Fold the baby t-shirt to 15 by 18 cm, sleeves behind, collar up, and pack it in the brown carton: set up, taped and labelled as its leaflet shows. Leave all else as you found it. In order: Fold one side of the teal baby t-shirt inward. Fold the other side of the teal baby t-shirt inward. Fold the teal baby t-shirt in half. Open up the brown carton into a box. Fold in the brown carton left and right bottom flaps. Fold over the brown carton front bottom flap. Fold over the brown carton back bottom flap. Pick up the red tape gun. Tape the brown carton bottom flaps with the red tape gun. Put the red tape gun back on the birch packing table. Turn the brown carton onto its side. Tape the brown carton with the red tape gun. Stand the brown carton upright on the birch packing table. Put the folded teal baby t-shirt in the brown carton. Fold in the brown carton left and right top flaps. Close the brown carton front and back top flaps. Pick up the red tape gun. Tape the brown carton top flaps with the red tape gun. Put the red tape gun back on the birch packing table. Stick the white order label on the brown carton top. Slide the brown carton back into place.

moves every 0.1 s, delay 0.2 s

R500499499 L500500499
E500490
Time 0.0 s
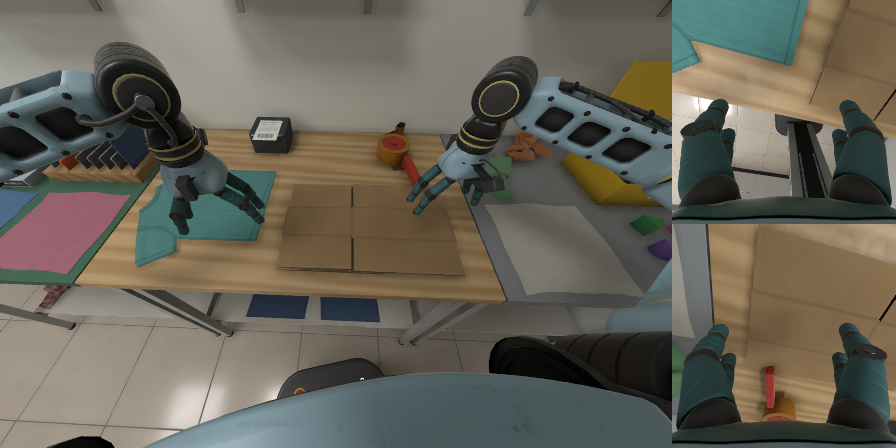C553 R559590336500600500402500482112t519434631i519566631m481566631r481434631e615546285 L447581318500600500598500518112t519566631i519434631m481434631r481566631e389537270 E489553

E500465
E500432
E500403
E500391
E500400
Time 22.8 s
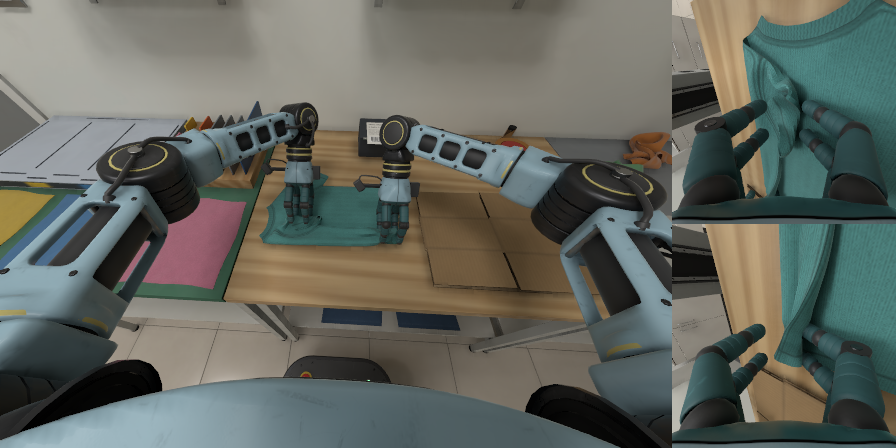C554 R532612325497582443505557582035t519474631i519525631m481525631r481473631e583556298 L478613340497582443505557582036t519526631i519475631m481474631r481526631e436556309 E503554

R500497500 L500497499
Lm500498501
hold
Li500499500m500499500
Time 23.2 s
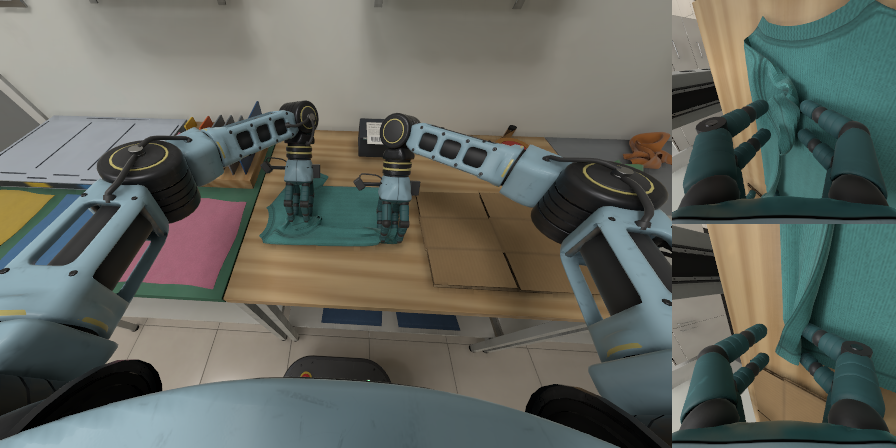C554 R532611325497582443505557582034t519475631i519525631m481525631r481475631e583556299 L478612341497582443505557582032t519525631i519476631m481477631r481525631e437555309 E503554

L499499499
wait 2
R500499503501500500500 L500498502501500500500
R501498507503500500500 L500497506503500500500
R501497512506500500500 L500496511505500500500
R501496516508500500500 L500496515507500500500
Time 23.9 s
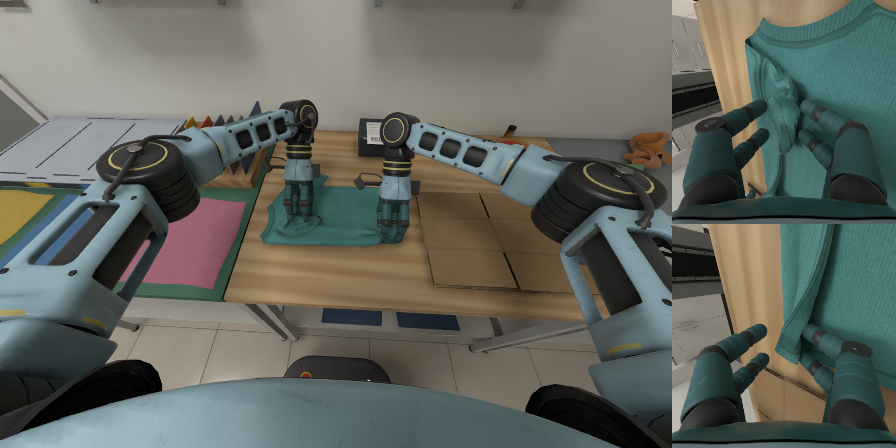C554 R532611326497582443505557582034t519475631i519525631m481525631r481475631e583556299 L478612341497582443505557582034t519525631i519475631m481475631r481525631e437555309 E503554

R501494519510500500500 L500494517509500500500
R501493520511500500500 L501493517510500499500
R501493520512500500500 L501492516511500499500
R501492519513500500500 L501491515511500499500
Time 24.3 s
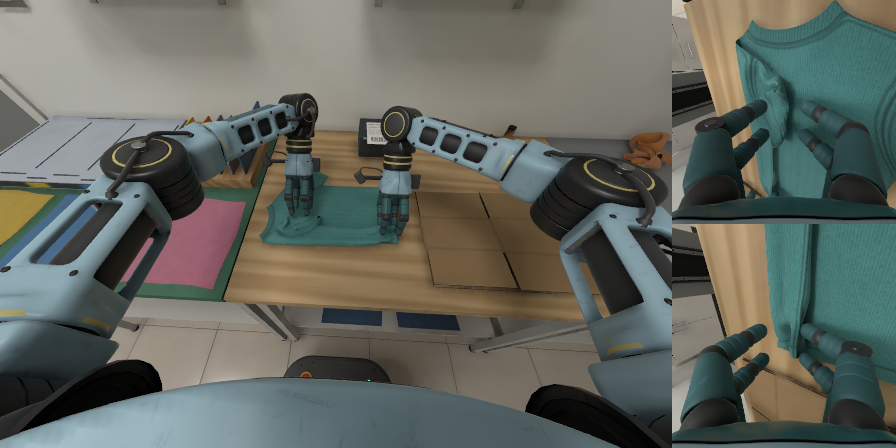C554 R532610331497586449505551586034t519475631i519525631m481525631r481475631e582554299 L478611346497586449505551586034t519525631i519475631m481475631r481525631e439554310 E503554

R501492519513500500500e501487500 L501490514512500499500
R501491518513500499500e501487501 L500490513512500500500
R501491517513500499500 L500489512512500499500
R501490516513500499500 L500489512511500499500
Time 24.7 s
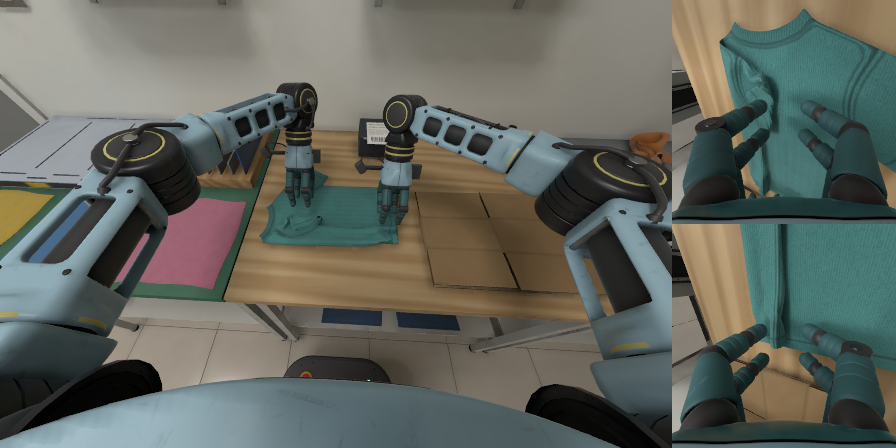C554 R533608338497592461505539592034t519475631i519525631m481525631r481475631e582551299 L478609352498591459506541591034t519525631i519475631m481475631r481525631e438551310 E503554

R501489515513500499500 L500489511511500499500
R500488514513500500500 L500488509511500500500
R500489512512500499500 L500488507511500500500
R500489510510500500500 L500489505510500499500
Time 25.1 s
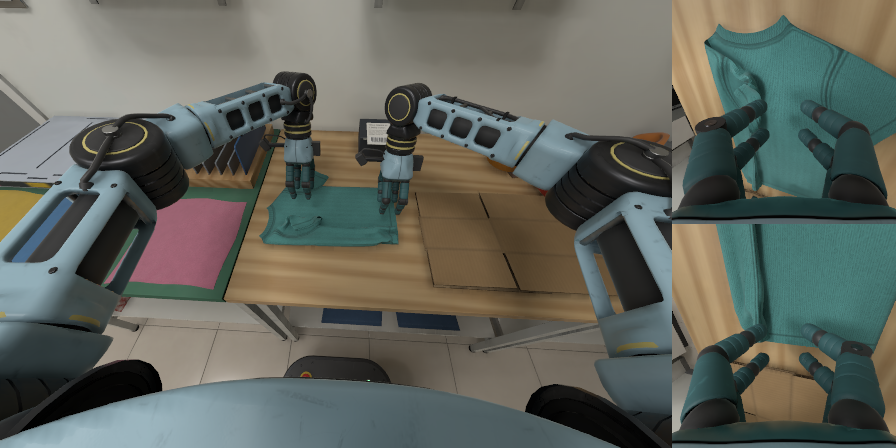C554 R533606344498597475506525597034t519475631i519525631m481525631r481475631e583548299 L479606356498596471506529596034t519525631i519475631m481475631r481525631e435548309 E503554

R501491507509500499500 L500490503508500499500
R501492505507500500500 L500493502506500499500
L500495501504499500500
R500497501502500500500
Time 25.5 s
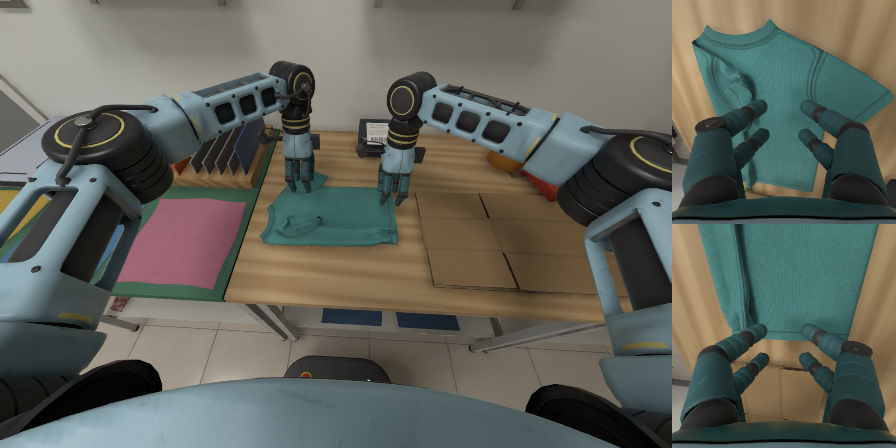C554 R533602348499599487506513599034t519475631i519525631m481525631r481475631e585546298 L479602359499598482506518598034t519525631i519475631m481475631r481525631e431545309 E503554

L500498499501500500500
hold
hold
hold
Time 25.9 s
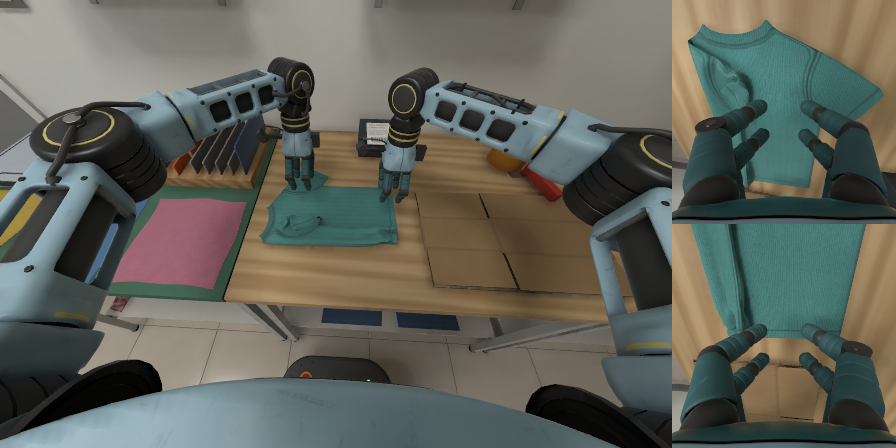C554 R533601349499600491506509599034t519475631i519525631m481525631r481475631e586545298 L479601360499599486506514599034t519525631i519475631m481475631r481525631e430544309 E503554

hold
R500501502501500500500 L500501504501500500500
R500503507 L501502510502500500500
R500506512502500500500 L502504518503500500500
R501509515503500500500 L502505522504500500500
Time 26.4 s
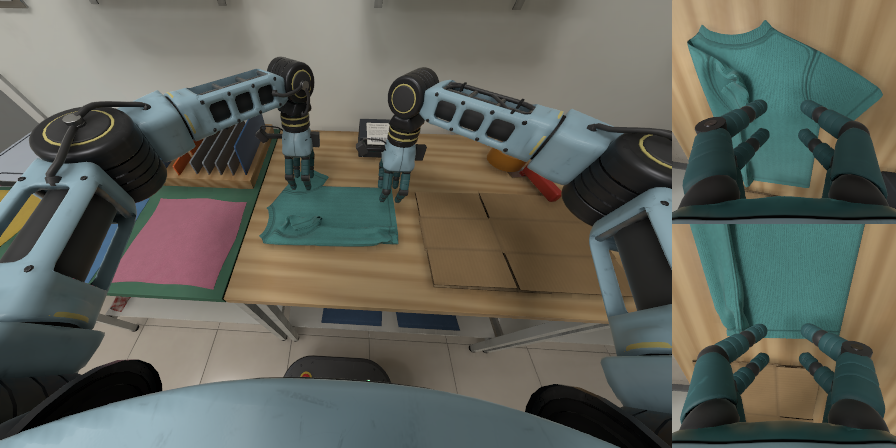C554 R533601350499600491506509599034t519475631i519525631m481525631r481475631e586545298 L479601360499599486506514599034t519525631i519475631m481475631r481525631e430544309 E503554

R501511516504500500500 L503508525505500500500
R501512516504500500500 L503510525506500500500
R500513515504500499500 L502513523506500499500
R500514514504500499500 L502515521506500499500
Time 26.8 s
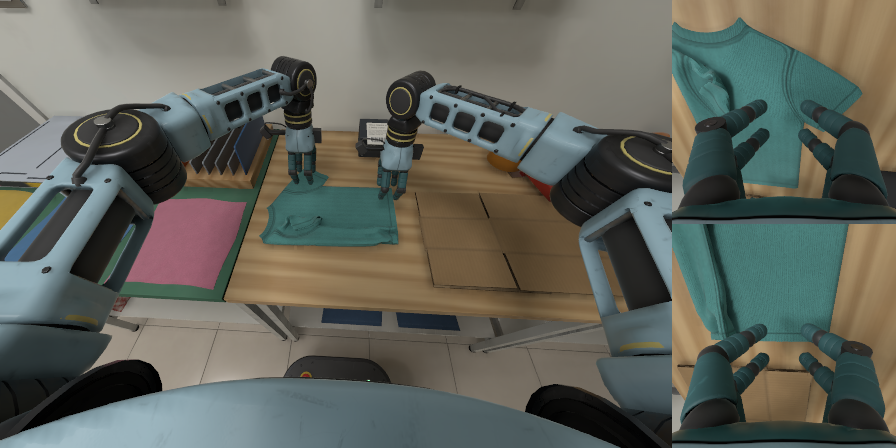C554 R534604355499600494506506600034t519475631i519525631m481525631r481475631e583546299 L480603368499599490506510599034t519525631i519475631m481475631r481525631e436545309 E503554

R500515512505500499500 L501516519506500499500
R500516510 L501517517506500500500
R501517507503500500500 L501518514505500500500
R500517505 L501519512504500500500
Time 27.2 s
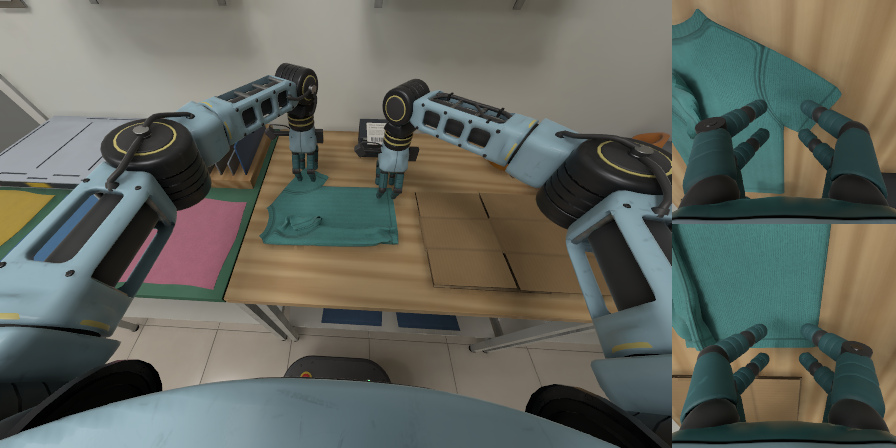C554 R534609360500600498506502600034t519475631i519525631m481525631r481475631e580549300 L481608375500600496506504600034t519525631i519475631m481475631r481525631e444548310 E503554

R500516503 L501518508
R500512502 L500515504e544514490
R500508501 L500510500e535510491
hold
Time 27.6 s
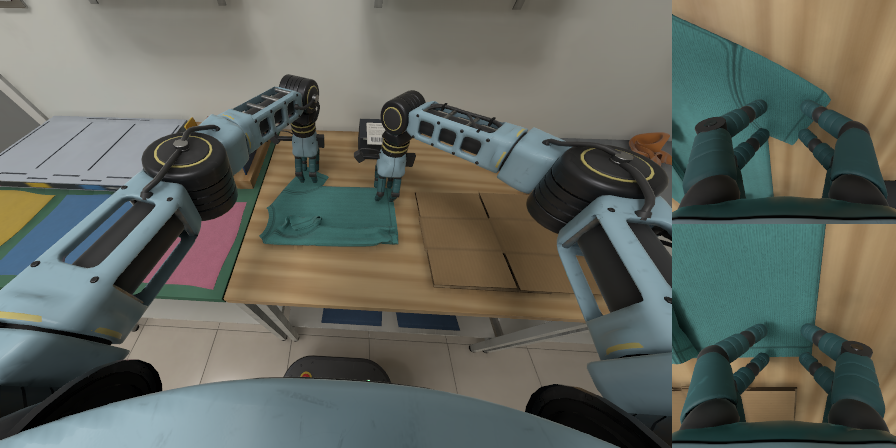C554 R534615362500600500506500600034t519475631i519525631m481525631r481475631e579551300 L481614380500600499506501600034t519525631i519475631m481475631r481525631e453552309 E503554

hold
hold
hold
hold
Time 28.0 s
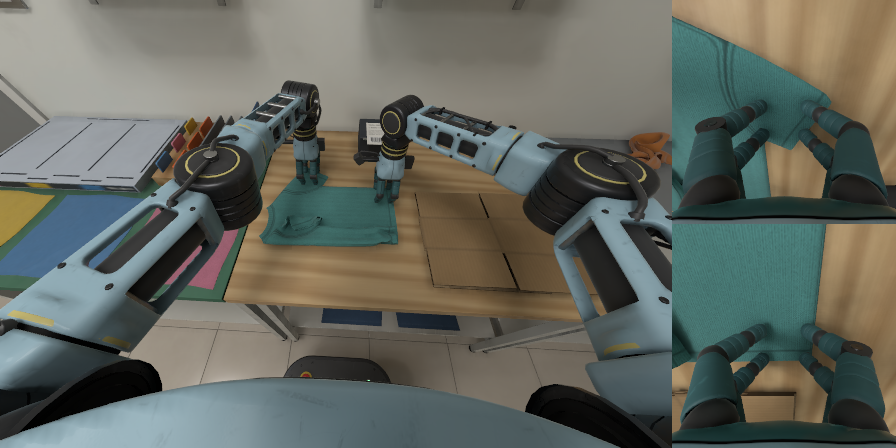C554 R534617362500600500506500600034t519475631i519525631m481525631r481475631e578552300 L481616381500600500506500600034t519525631i519475631m481475631r481525631e461555306 E503554

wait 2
R500500498 L499500496
R500501498 L498501496
R500503498 L498502496
R500503499 L499502497
R500503499 L499502496
